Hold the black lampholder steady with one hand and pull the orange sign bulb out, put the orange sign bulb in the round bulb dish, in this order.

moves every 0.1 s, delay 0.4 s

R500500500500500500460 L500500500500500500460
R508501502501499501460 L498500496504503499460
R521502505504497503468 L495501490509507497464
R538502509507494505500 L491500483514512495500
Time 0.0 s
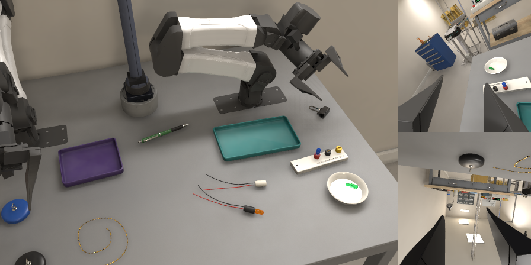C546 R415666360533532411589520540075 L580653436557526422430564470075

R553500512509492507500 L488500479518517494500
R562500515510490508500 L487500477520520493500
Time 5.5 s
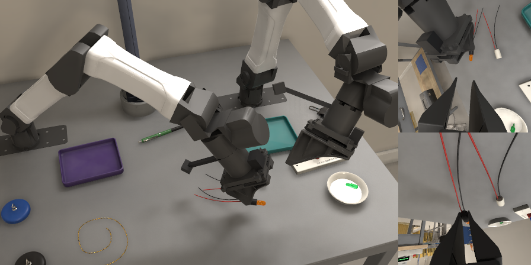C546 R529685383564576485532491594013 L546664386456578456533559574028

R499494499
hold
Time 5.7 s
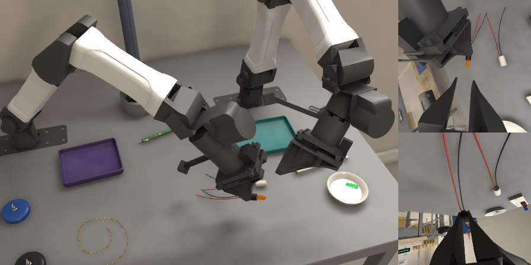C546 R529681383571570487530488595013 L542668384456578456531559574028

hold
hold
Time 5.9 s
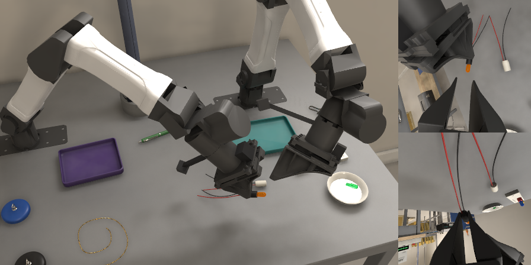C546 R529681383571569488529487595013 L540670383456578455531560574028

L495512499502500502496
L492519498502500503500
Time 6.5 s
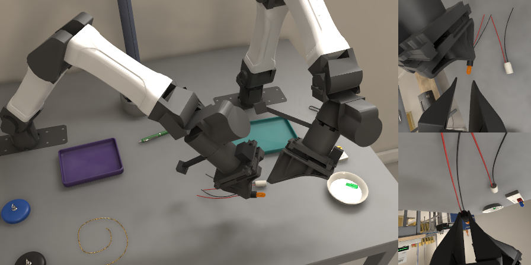C546 R529681383571569488529487595013 L538673382455577456530560574024

L495513498
L495510499
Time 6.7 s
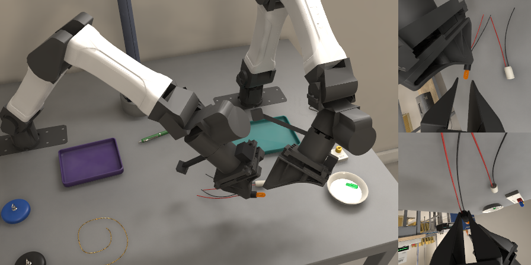C546 R529681383571569488529487595013 L537676382454577455529560574024

L497508500
L498507500
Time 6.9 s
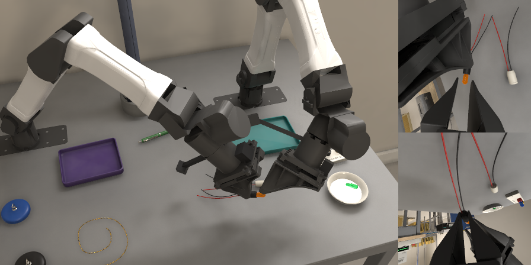C546 R529681383571569488529487595013 L535678381454577455529561574024

L499505501502500500500
L499505501
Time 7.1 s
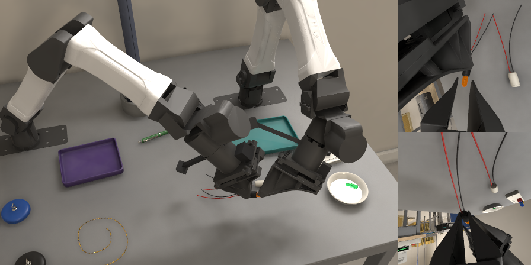C546 R529681383571569488529487595013 L535679380455577455529561574024

hold
L500504500501500500495
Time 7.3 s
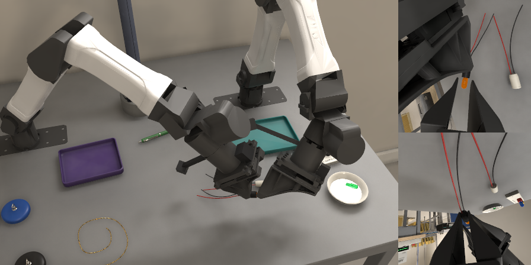C546 R529681383571569488529487595013 L534680380455577455529561574024

hold
L499503500501500500495
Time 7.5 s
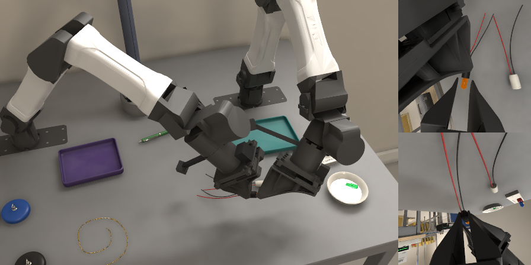C546 R529681383571569488529487595013 L534680380454577455529560575024

L499503500
L500503500501500500495
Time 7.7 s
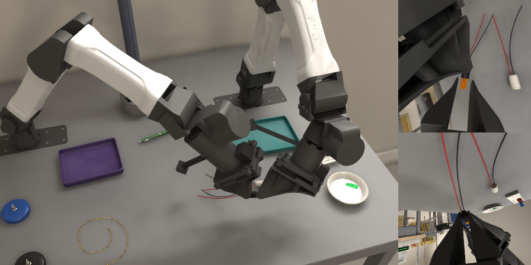C546 R529681383571569488529487595013 L535680380454577455529560575020

hold
L499503501502500500497
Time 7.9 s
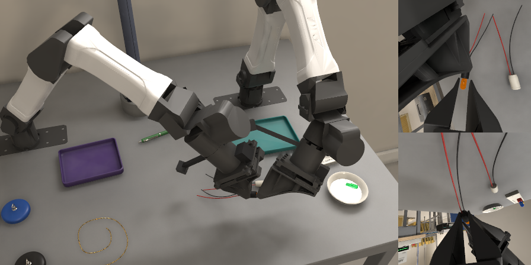C546 R529681383571569488529487595013 L534680380454577455528560575015

hold
R498495499500501499500 L502502500501500499500
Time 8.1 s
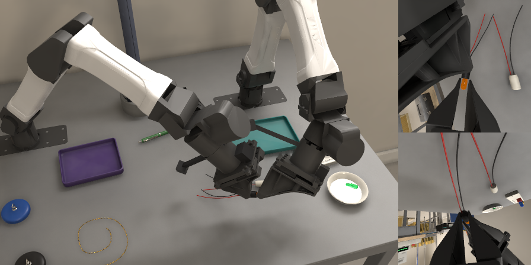C546 R529681383571569488529486595013 L535680380454577455528560574010

R487509503502501506500 L513498493497498496500
R473526507505501513500 L525494485494497493500
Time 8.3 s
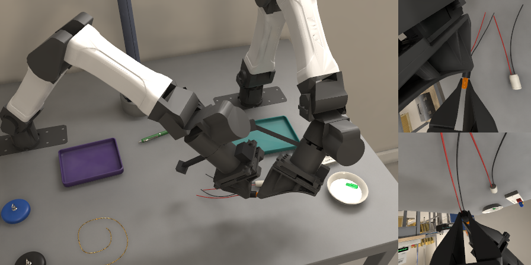C546 R529681383571569488529486595013 L535680380454577455528560575009

R459537512508501520500 L533491479491495490500
R447547517510501526500 L540489475489492488500
R439552519512501530500 L544488472488490487500
R436554521512501531500 L545488470487490486500
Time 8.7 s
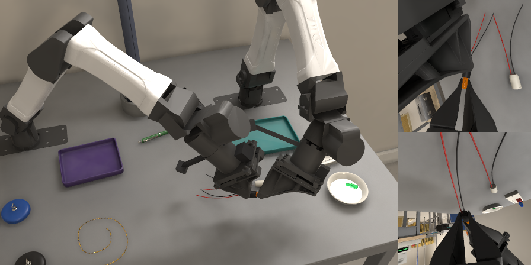C546 R528682383571570488529486595013 L535680380455577455529561574009

R441550519511502528500 L539487473
R467529510 L517492485493497493500
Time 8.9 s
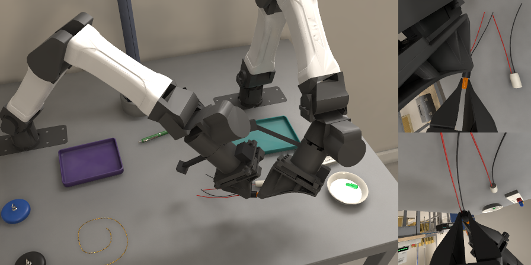C546 R528682383571570488529487595013 L536680380455577455530561574009

R501503497500501501500
R521488490496500491500 L504498496
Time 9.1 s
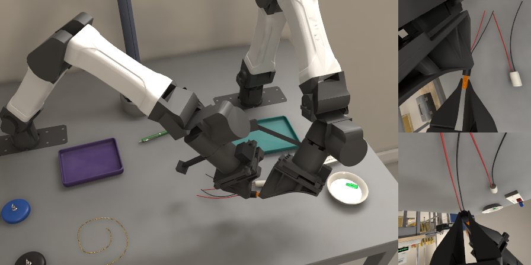C546 R523686385564576491530486594013 L541680377461577451529562573009

R530479486494500486500
R530475486494500486500 L502498498
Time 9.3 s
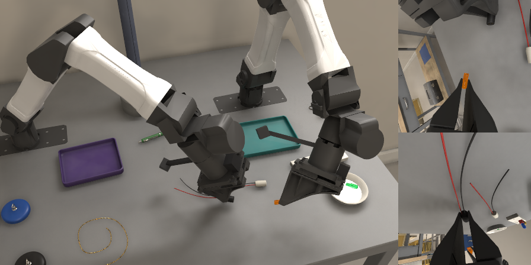C546 R514693389552585495533485593013 L547678373467576444530564570009

R521481491496500490500
R511488494
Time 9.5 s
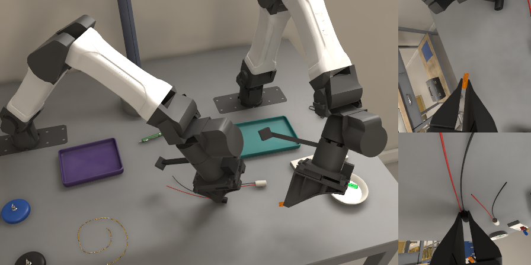C546 R516692388554584494533485593013 L547677372468576443530565570009

R505494497499500497500
hold
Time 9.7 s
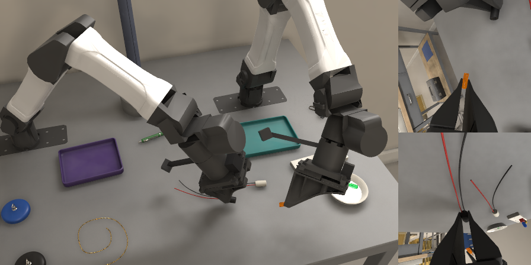C546 R521688386561578491531486594013 L548677372468576443530565570009

hold
hold
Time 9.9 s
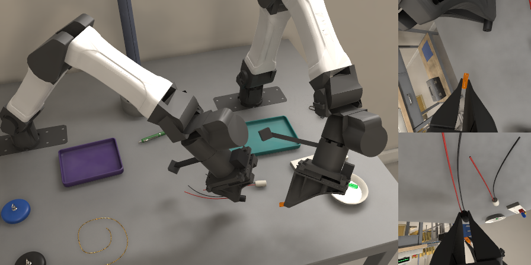C546 R524686384565575490531486594013 L547677372468576443530565570009

R503500499499500502500 L512499503504496504500
R504502499498500506500 L523499508509491510500
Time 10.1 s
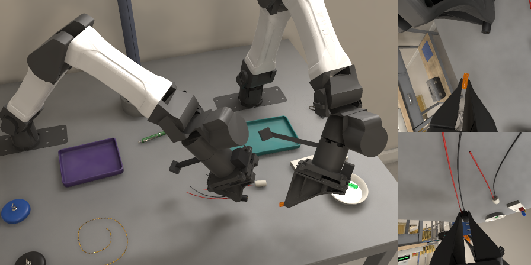C546 R525685384566575490531486594013 L547677372468576443530565570009

R505502498498501507500 L531499512513488514500
R506501499498501507500 L535500515515486515500
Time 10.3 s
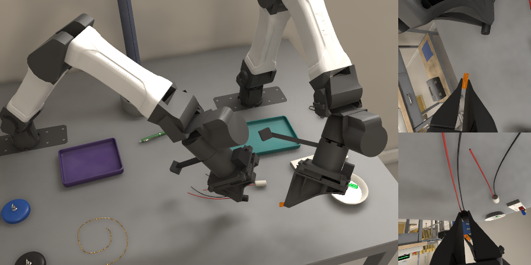C546 R525685384566574489531486594013 L547677372468576443530565570009

R506503501498500507500 L536501516516486515500
R506504501498500508500 L537500517517485515500
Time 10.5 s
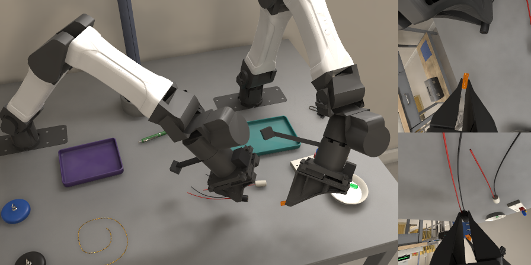C546 R525685384563577488531488594013 L551677374467577446523563574009

R505505500498501508500 L538502517518485513500
R505504499498501508500 L538503518518484512500
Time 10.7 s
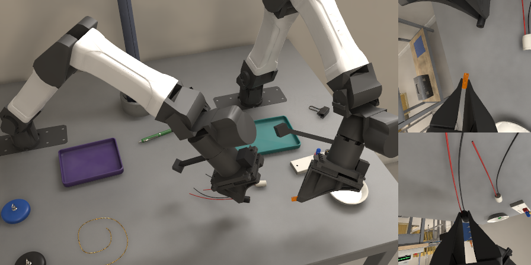C546 R526684383560579487533491594013 L558677377464579450511556582009

R505505499498501507500 L537507518518484512500
R504507500498501507500 L536510518518484512500
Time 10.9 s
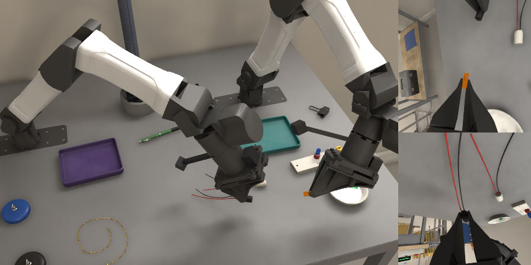C546 R527684383557581486533493594013 L565677380462581456498547588009

R502509501499500506500 L532514516517486510500
R501510501499500505500 L527518513515488508500
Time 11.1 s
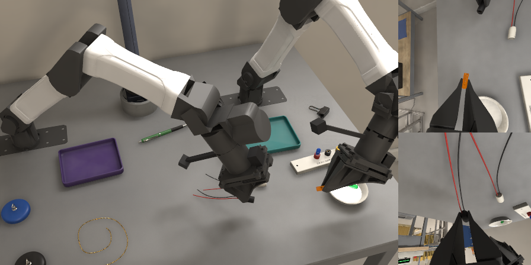C546 R528685383552584484535497594013 L574678384459583463482533593009

R500509501 L518519508512490505500
R500508501 L511518503509492504500
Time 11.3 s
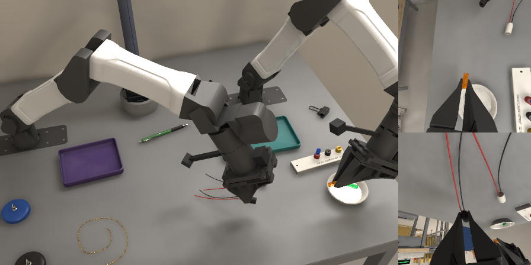C546 R529685383550585482535499594013 L579679387457584467473523593009

R500507501 L506512501
L503507500503498501500
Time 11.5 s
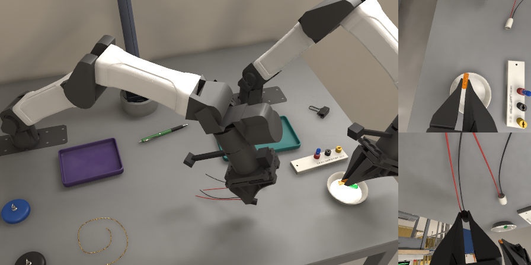C546 R529686383547586482535500594013 L584682390454584471464512593009

hold
hold
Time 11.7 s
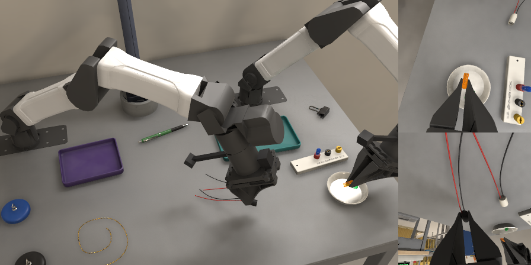C546 R529686383547586482535500594013 L586685390454585474459506591009

R501506500500500500500 L501511502
R501506500499500498500 L500519502502500501500
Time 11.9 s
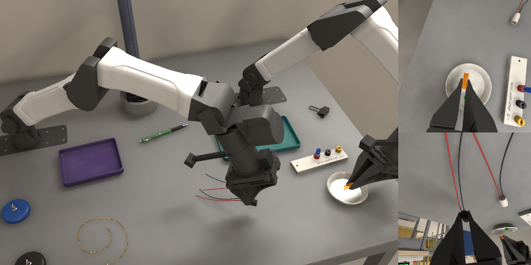C546 R529686383547586482535500594013 L586686390453585475458504591009

R501510501 L500522503
R499510501 L501519503
R502504500 L500515502
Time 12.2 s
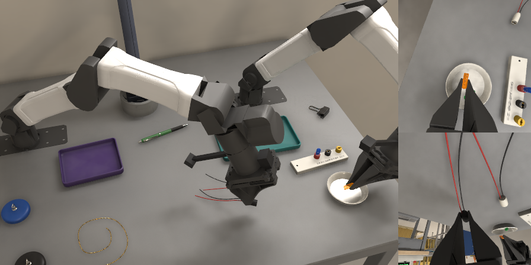C546 R529686382547586482535500593013 L587686390453585475458504591009

R503504499500500498500 L499512502
R501503500500500499500 L499507501
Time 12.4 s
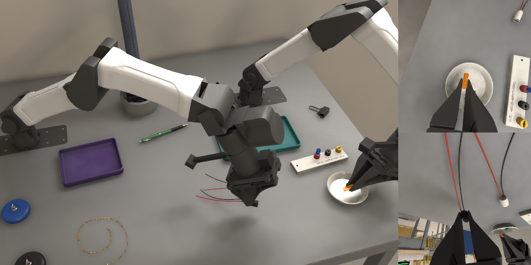C546 R530689382548586482535500594013 L587689390453585475458504591009

R501501500 L499505501
R500501500
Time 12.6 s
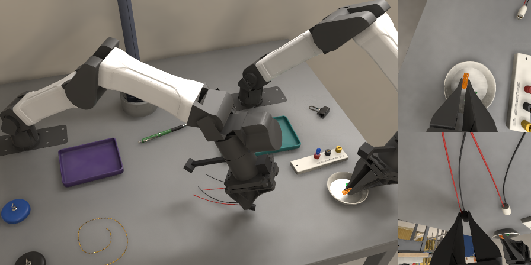C546 R529691383547586482535500593013 L587691390453585475458503591009

R500500501
L500505501
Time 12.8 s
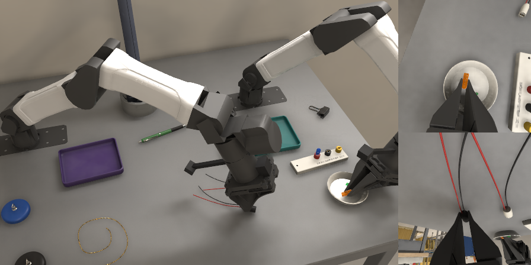C546 R529692382548586482536500593013 L587692390453585475458504591009

hold
R500499500500500499510 L500505501501499500507
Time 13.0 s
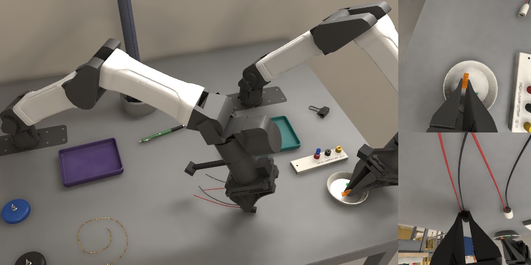C546 R530693382548586482536500593013 L586692390453585475458503591009

R500499500500500499507
hold
L500505502502500500500
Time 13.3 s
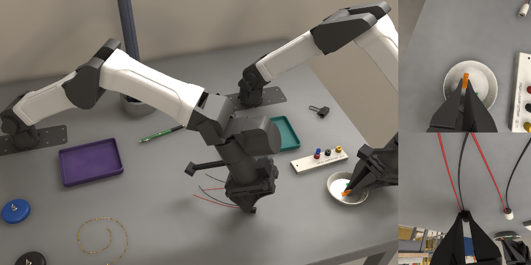C546 R530693382548586482536500593013 L586692390453585475458503591009

R500497501 L501502502
R501486501 L501490500501500499500
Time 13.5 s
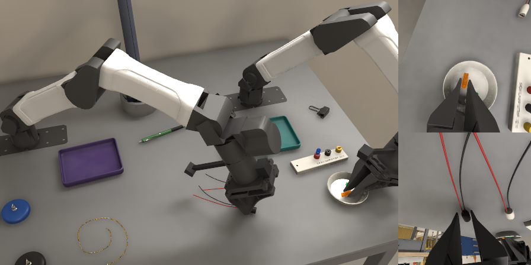C546 R530693382548586481536500593020 L586692390453584475458503591016

R500472500500500499540 L502477499499500496500
R498457499500500498540 L504473499497497490500
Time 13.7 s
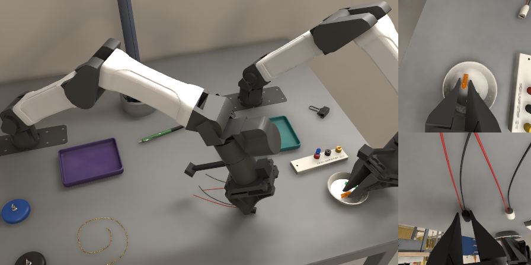C546 R530693382548586481536500593020 L586692390453584475458503590016

R493451500500499498539 L503474499496495485540
R484451502 L502478500495493483540
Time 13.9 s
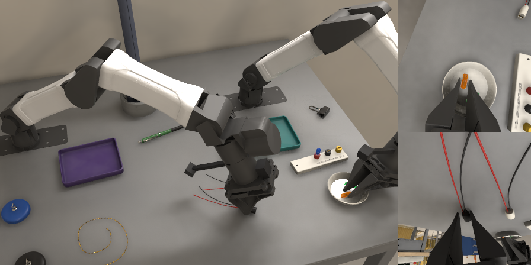C546 R529692382548586481536500593020 L586691390452584475458502591016

R478456502500500499500 L501480501495492483540
R476463501500500498500 L501482503496492482526
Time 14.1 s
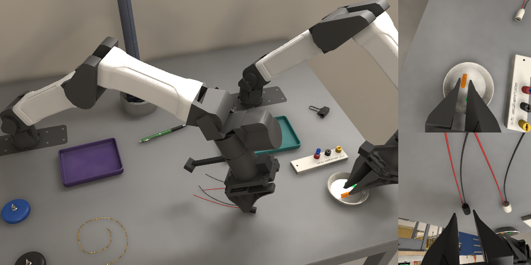C546 R529686382548586481536500593052 L587687390456586474457505590016

R479473500 L501483504496492483500
R485484500 L502484506495492482500
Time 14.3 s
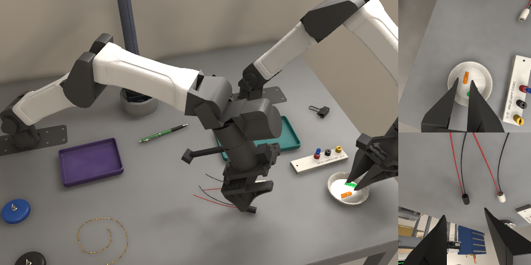C546 R526679382548586482535500594070 L587683390467589469454514588044

L503484508495492482500
L503483509495492483500
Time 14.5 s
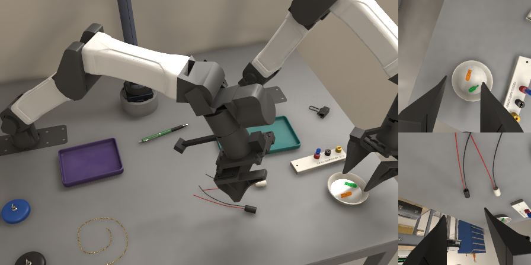C546 R521671383548586482535500594070 L588678390483592464451524584070

L504484509495492483500
L504486510495491482500
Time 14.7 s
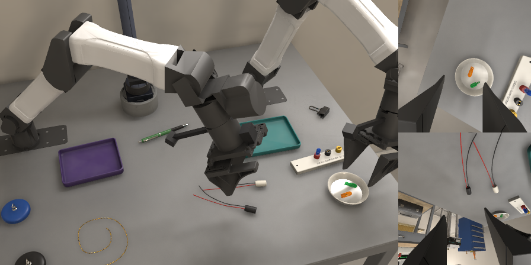C546 R519669383548586482536500593070 L588676391492592461450530581070

L503488509496492483500
L501491507497495489500
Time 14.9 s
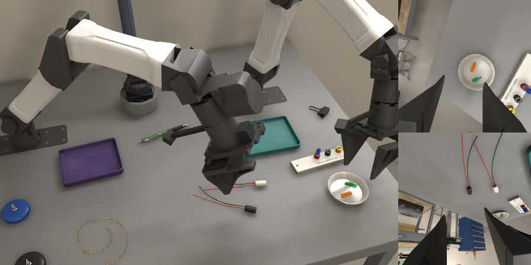C546 R519669383548586482536500593070 L589673393505591458450539578070

hold
L500499501
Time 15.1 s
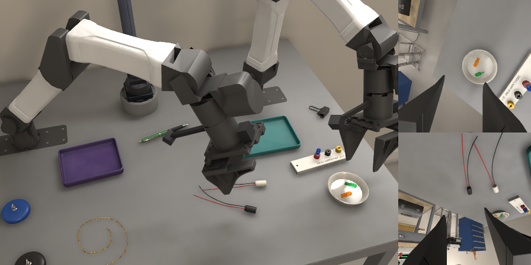C546 R519669383548586482536500593070 L590671395518588456451547573070

hold
hold
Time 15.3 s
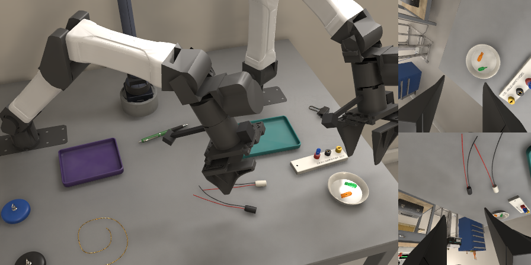C546 R519669383548586482536500593070 L591669396528585455453553570070

hold
hold
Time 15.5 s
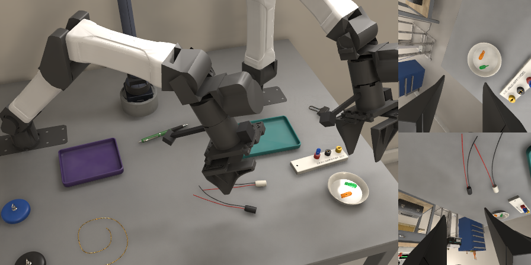C546 R519669383548586482536500593070 L591669396528585455453553570070

hold
hold
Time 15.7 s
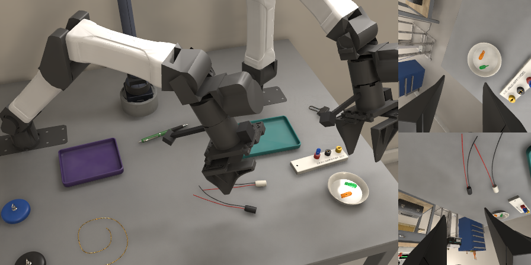C546 R519669383548586482536500593070 L591669396528585454453553570070

hold
hold
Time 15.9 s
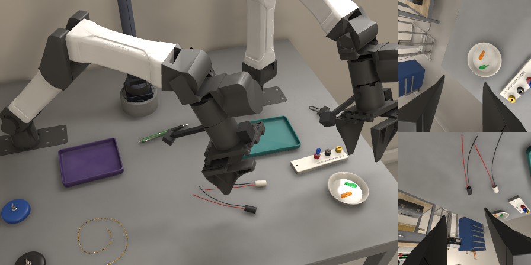C546 R519669383548586482536500593070 L591669396528585454453553570070

hold
hold
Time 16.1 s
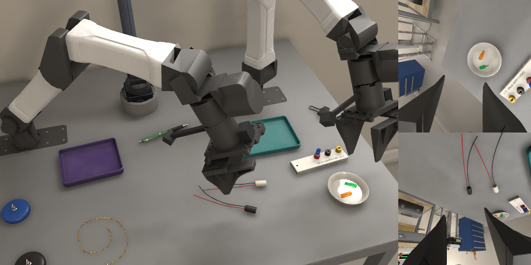C546 R519669383548586482536500593070 L591669396528585454453553570070

done
